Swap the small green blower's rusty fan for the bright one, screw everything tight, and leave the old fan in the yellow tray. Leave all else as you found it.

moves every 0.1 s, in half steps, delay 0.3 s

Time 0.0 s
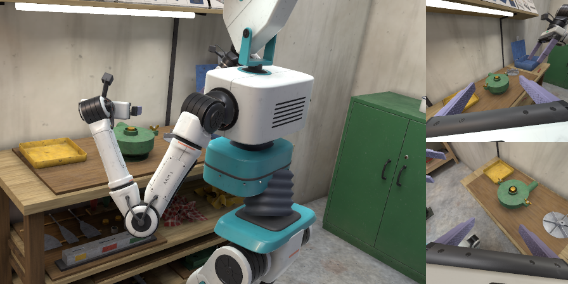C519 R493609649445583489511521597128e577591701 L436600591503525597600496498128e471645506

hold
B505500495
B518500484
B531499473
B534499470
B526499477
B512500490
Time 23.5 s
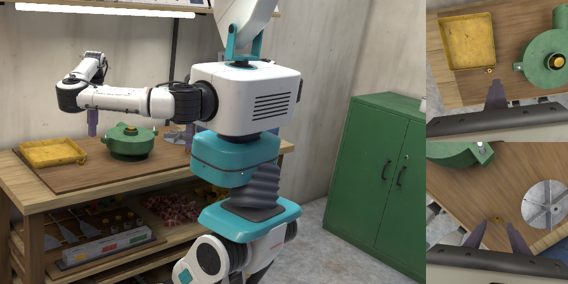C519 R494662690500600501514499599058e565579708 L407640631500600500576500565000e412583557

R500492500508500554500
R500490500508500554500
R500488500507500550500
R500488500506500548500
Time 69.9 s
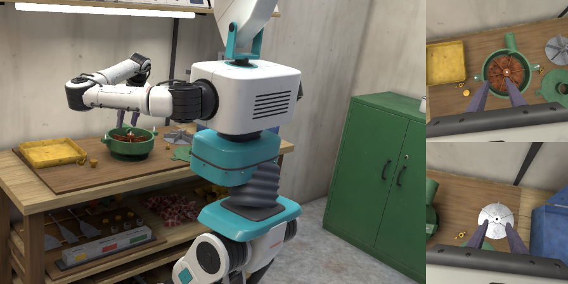C519 R485646723472591530574500568050e578595706 L434635656482594530581497559047e415585569

hold
hold
L500500500
hold
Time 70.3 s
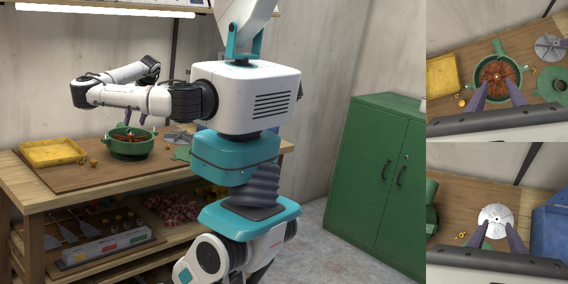C519 R485646723472591530574500568050e578595706 L439635662479591535587501550050e417585573

hold
R494520508500500500497e494516500 L496520507500500500496
R488540514 L492540515500500500494
R486548515 L489548518
R485542513501500502497 L491544517
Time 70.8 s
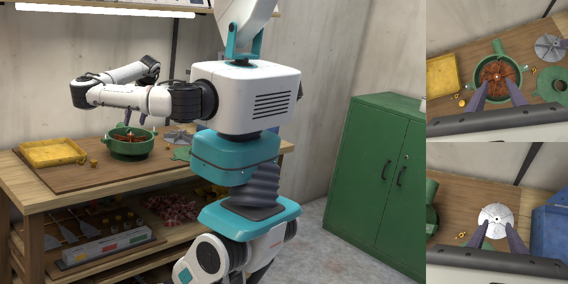C519 R485646723472591530574500568050e578595706 L439635662479591535586500550050e416585573

R489540512 L492540515
R491532511 L493534512
R492522507 L494522508
R497512503 L497512505
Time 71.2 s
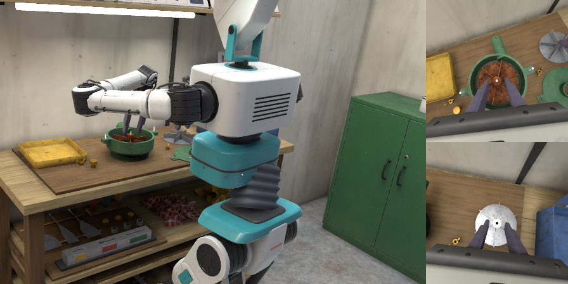C519 R482656726472591530574500568044e576600705 L436645666480592535586500550044e418591575

R499504502
hold
hold
R500500500500500500460 L500500500502500499460
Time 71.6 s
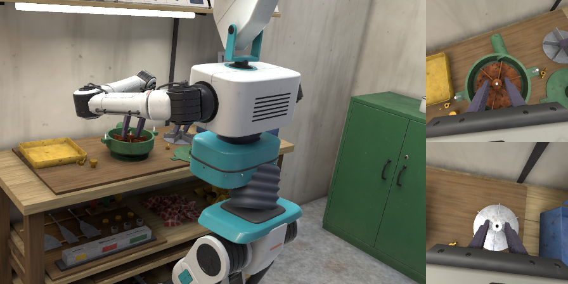C519 R481661728472591530574500568044e574602705 L435650667479591535586500550044e418593575

R500500500500500500460 L500500500502500499460
R500500500500500500460 L500500500500500500460
hold
L500500500500500500473
R500500500500500500470
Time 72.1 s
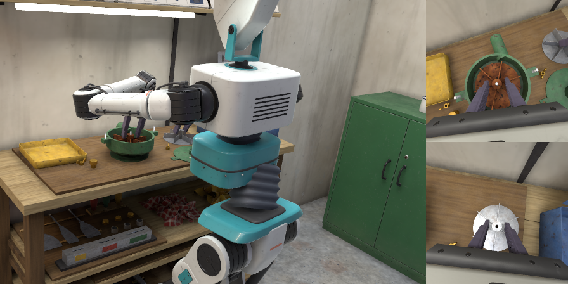C519 R480661728472591530574500568044e574602705 L435650667480591536586500550044e418593575

R500498500
R500490500 L501498498
R500480500 L501492498498500501500
R500468500 L501468498
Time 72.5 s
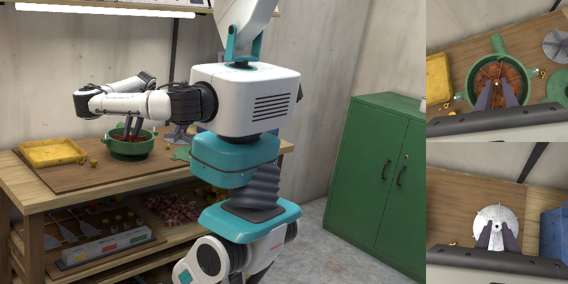C519 R480661728472591530574500568028e574602705 L435650667479591535586500550027e418593575

R502464499 L501448498
R502472499 L501462498
hold
L502498499
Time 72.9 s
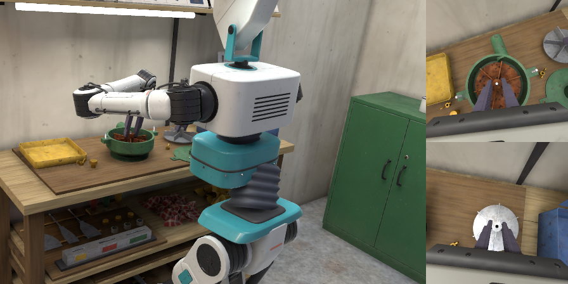C519 R480657728472591530574500568027e574601705 L435647667479592535586500550027e418592575

hold
R499496498 L502494499
R499476498 L500474500
R500452500 L498450499
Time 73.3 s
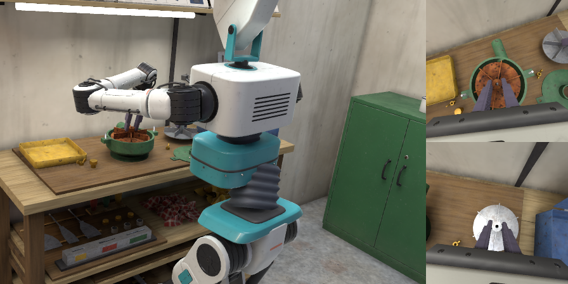C519 R481654728472591530574500568027e574600706 L436643667479592535586500550027e418590576

R500426500 L488434495500498500500
R496412495 L474434489499496498500
R483410478500498500500 L437456477499492498500
R468422457499494498500 L402482467500488500500
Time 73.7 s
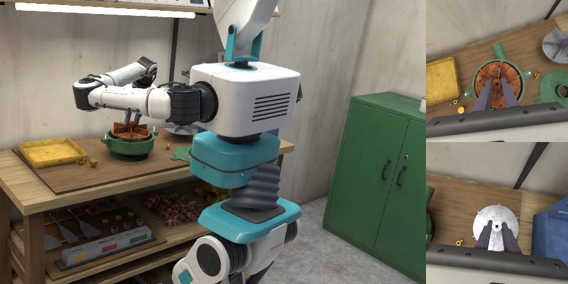C519 R481647728472591530574500568027e574598706 L435635667480592534586500550027e418587576

R446452433499490498500 L385498459500486500500
R432484414500486500500 L381500458499486498500
R428502405498484501500 L381498458499486498500
R428504405498484501500 L381498456500484500500
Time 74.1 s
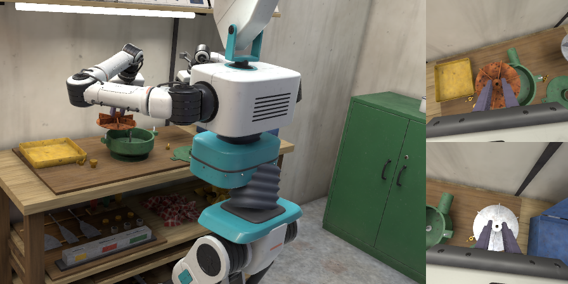C519 R475629721472592529572500570027e567591707 L419628661478592532583500556027e415583570

R426504405498484501500 L381498458501484502500
R425504403498484501500 L381500458498486501500
R427504403498484501500 L390516462498486501500
R430504406499484502500 L407538467501486502500
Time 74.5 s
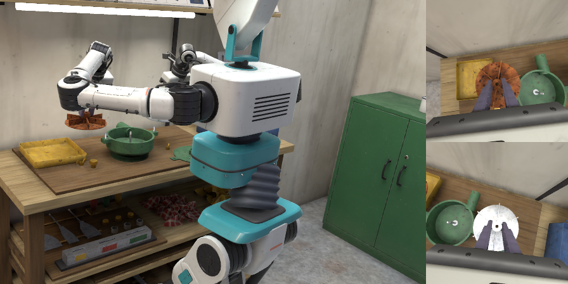C519 R459629700469592524563501578027e551591704 L392628651476593529576499565027e412583559

R434504413499486502500 L441566478501492502500
R442502424499488502500 L474584491
R457500440498490501500 L495576497
R471500461500494500500 L502552501
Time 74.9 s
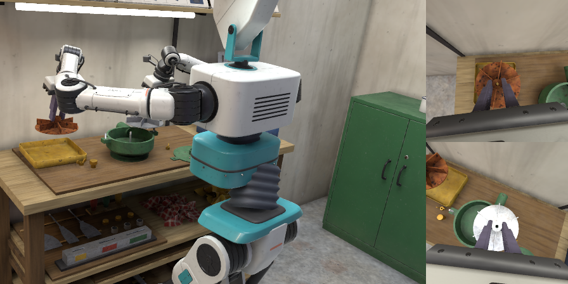C519 R443631679467592519553501585027e533591697 L370634643474593526569499573027e412584556

R485498479 L502524501
hold
hold
hold
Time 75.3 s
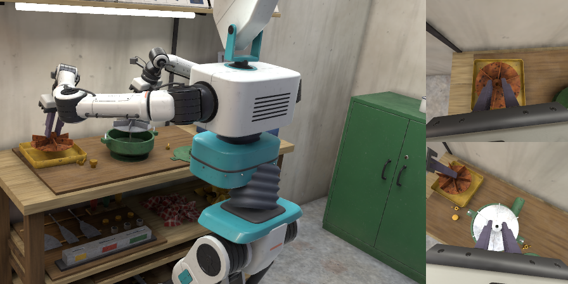C519 R435631667466592517548502588027e523590689 L368649643473593526569499573027e412590555

hold
hold
R502510499 L502514499
R502522499 L502532499
R500528500499498502500 L502538499
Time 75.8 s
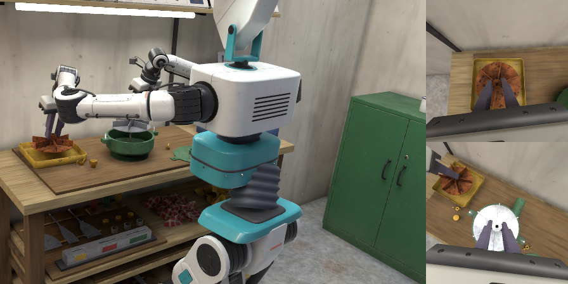C519 R434631667465592517548502588027e522590689 L368649643473593526569499573027e412591555

R501528502 L500532500
R502530501500500500500 L500524500
R499530498 L502518499
R501520496 L500508500
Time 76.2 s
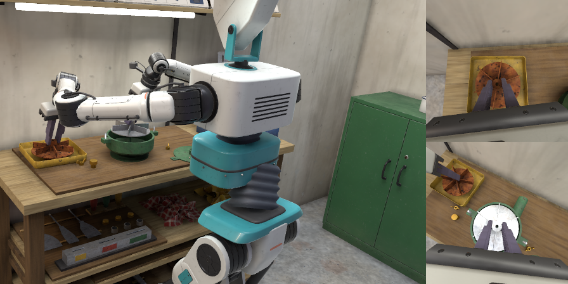C519 R435636667464592516547503588027e523593689 L368656643473593526569499573027e413593555

R503508495 L500500500
hold
R501500498500500500500
hold
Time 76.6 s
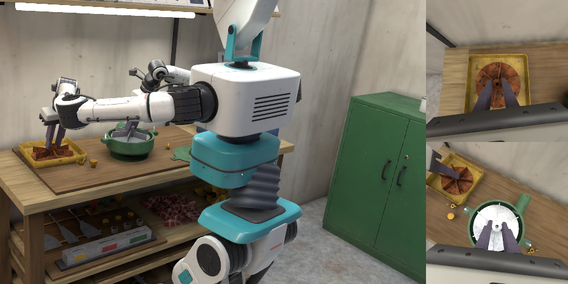C519 R435642667465592517548502588027e524596689 L368660643473593526569499573027e413595555

hold
R501520498 L500500500500500500517
R501540498500500500500
R501536498
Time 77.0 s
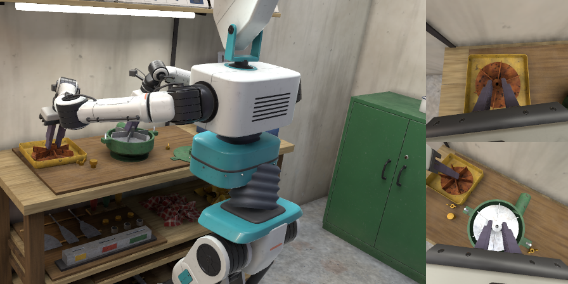C519 R435642667465592517548502588027e524596689 L368660643473593526569499573027e413595555

R499520498500500500500
R500508500502500501500
R500504500
hold
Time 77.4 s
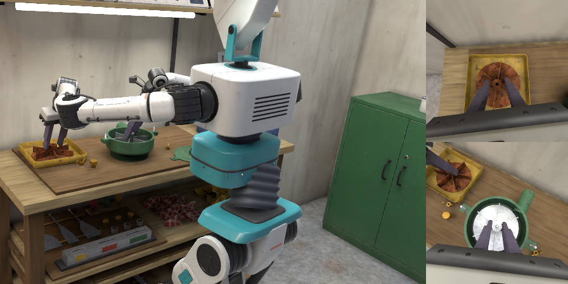C519 R435649667464592518548502588027e525599689 L368660643473593526569499573044e413595555

hold
hold
R500502500500500500517 L501476498
L505450494
L508426493
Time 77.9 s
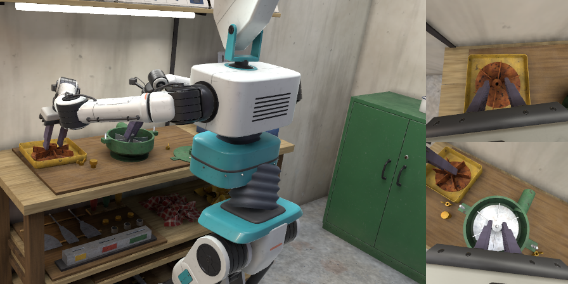C519 R435650667464591519548501588027e525600688 L368660643473593526569499573044e413595555

L518414490499498498500e492460488
L544420481495492491500e493458490
L575438471489484483503
L600470464484478474500
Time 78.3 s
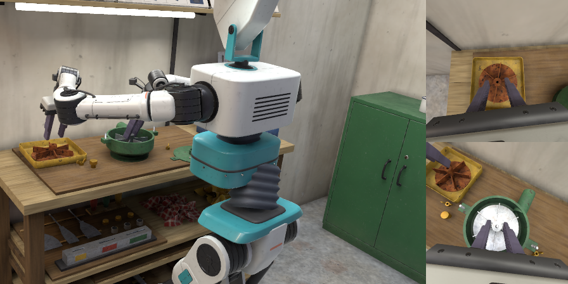C519 R435650667464591519548501588044e525600688 L370647642473593526569499573044e412591553

R501496502 L615494459481474470500
R502476499 L615506459479474473500
R505452496 L604508465480476477500
R509428495 L582506473484480480500
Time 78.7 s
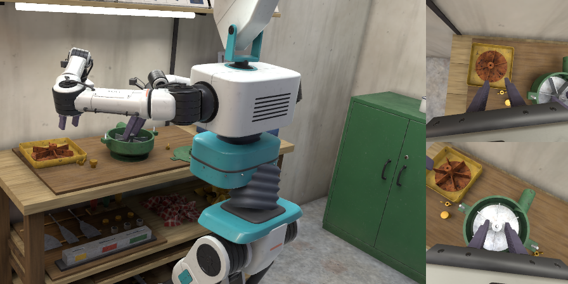C519 R435650667464591519548501588044e525600688 L388636635484597516558496581044e411584552

R518416497 L557504481488486487500
R545426503499502498500 L531504491493494492500
R573446514499506498500
R599474523499508496500
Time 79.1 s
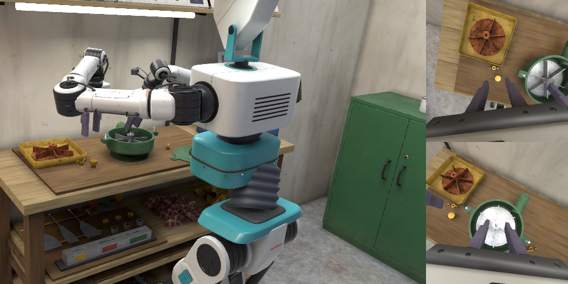C519 R436638666463591519548501588044e524596689 L408637628498600502543499590047e411585553

R615500528499508496500e583496548 L500500500
R621512528497510497500e601488551
R623514528496510495500
R624514530498510494500
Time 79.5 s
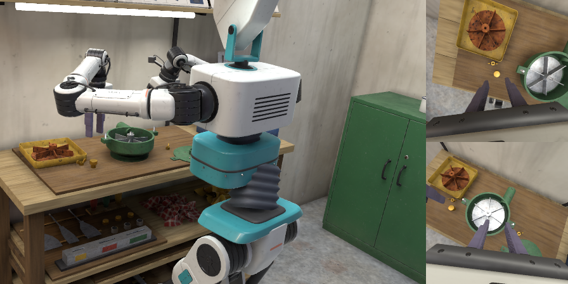C519 R454628670465592520551501586044e533591696 L410637628500600500542500591047e411585554

R622514530498510494500
R621524528496512495500
R612538525496512495524
R585562518498512494500
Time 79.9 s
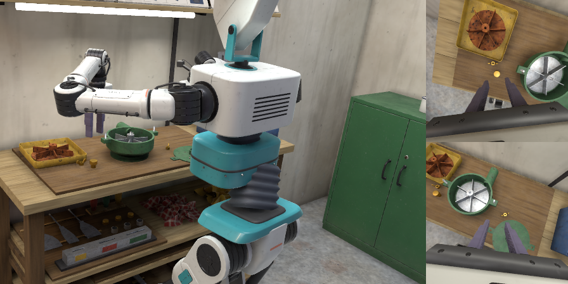C519 R481631676468592521558501582044e556591706 L410637627500600500542500591047e411585554

R554582513498510494533
R525574507499508496500
R509552502
R502526499
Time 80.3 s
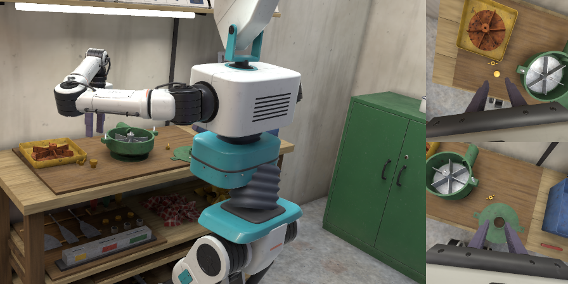C519 R502641681472594522565501576050e580593707 L410637627500600500542500591047e411585554

R500508500
hold
hold
L500524500500492500495
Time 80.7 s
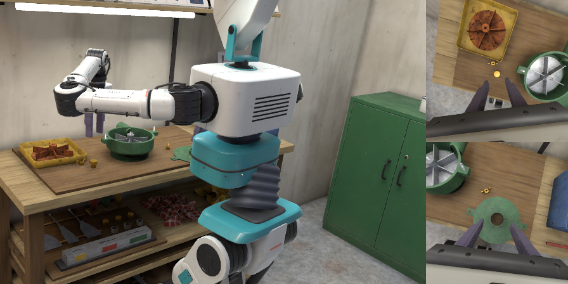C519 R504651682474594523566500575077e585598705 L410637627500600500542500591047e411585554

L500550500500486500500
L500574500
L498586501
L500582500
L501566502
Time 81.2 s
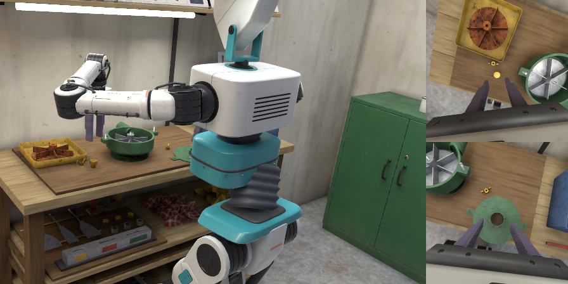C519 R504651682474594523566500575077e585598705 L410643627500600500537500593047e412588553

L501550502
L500538500
L499524498501498502500
L500512500
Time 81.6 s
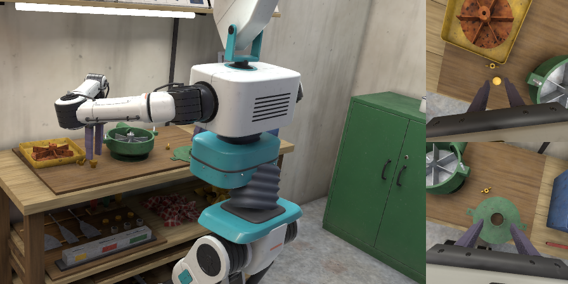C519 R504651682474594523566500575077e585598705 L410660628500600500536500593042e413595553

L500506500500500500500
hold
hold
L500498500500500500460
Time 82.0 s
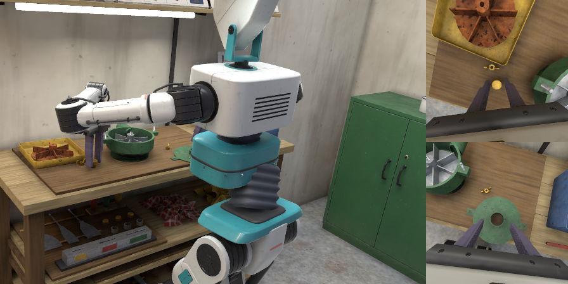C519 R504651682474594523566500575077e585598705 L410666628500600500535500593042e413597553

L500498500500500500460
L500500500500500500460
L500500500500500500470
hold
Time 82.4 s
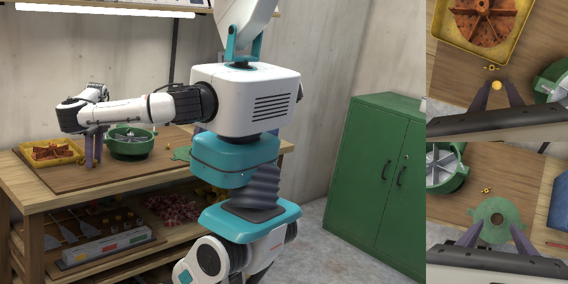C519 R504651682474594523566500575077e585598705 L410666628500600500536500593040e413597553

L500492500
L500482500
L500470500
L500464500
L500474500
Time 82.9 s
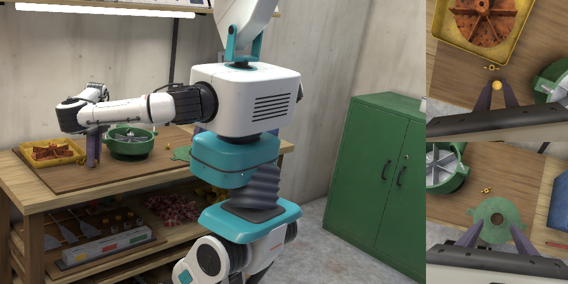C519 R504651682474594523566500575077e585598705 L410666628500600500536500593026e413597553

hold
hold
hold
L500476500
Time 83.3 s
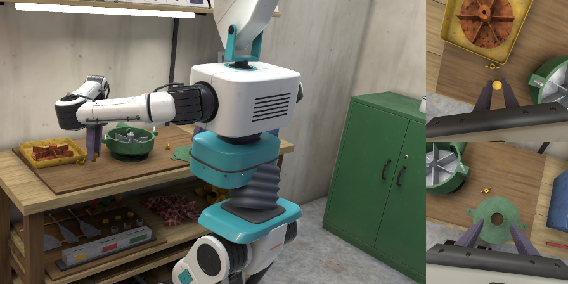C519 R504651682474594523566500575077e585598705 L410660627500600500536500593026e413595552

L500448500
L500420500
L501404502500498500500
L511404516500488500500
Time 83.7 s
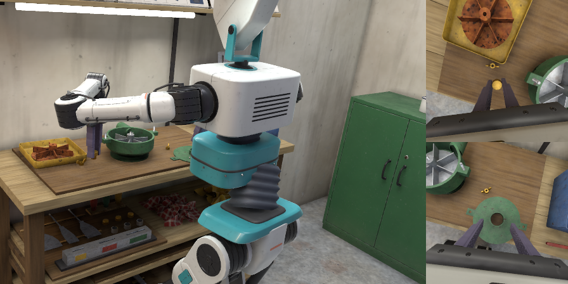C519 R504651682474594523566500575077e585598705 L410656628500600500536500593026e413594553

L522418533499472498500e501450539
L539450559498440499500e509452566
L554478582498410501500e519472586
Re498496501 L564496596501396502500
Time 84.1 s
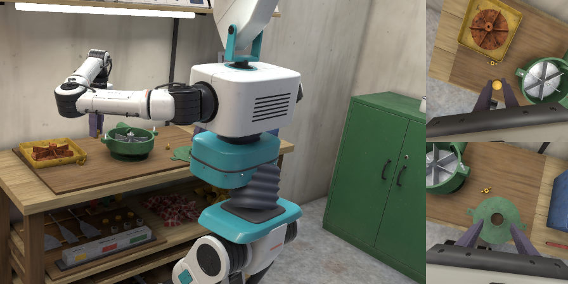C519 R504651682474594523566500575077e585598705 L412636630500600501529500596026e412586555

L567500597502396501500
L563502592502402499500
L556504583502410499500
L542500565501432502500
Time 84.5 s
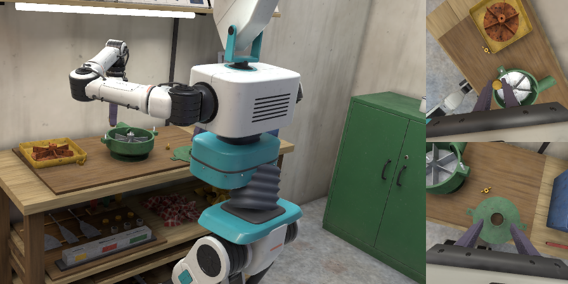C519 R504651682474594523566500575077e585598705 L424631649500600499462501593026e416579573

L528500544501454502500
L515500521502476499500
L504500505
hold
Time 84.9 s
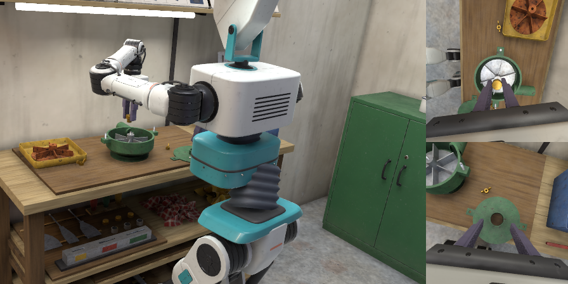C519 R504651682474594523566500575077e585597705 L435632665500600499417500556026e426578591

hold
L500516500500500500500
L498532501
L498536501
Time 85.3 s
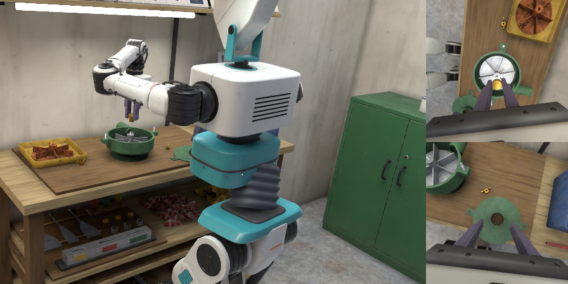C519 R504651682474594523566500575077e585597705 L436632666500600500413500550026e427578593

L498532501
L500528500
L502526499
L500522500
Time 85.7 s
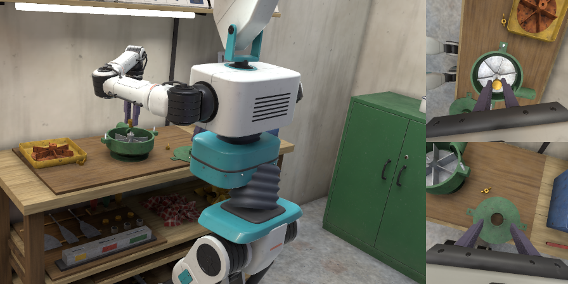C519 R504651682474594523566500575077e585597705 L436638667500600500413500550026e427581593

L500516500500508500500
L500508500500550500500
L499502502500594500500
L499502502500612500500
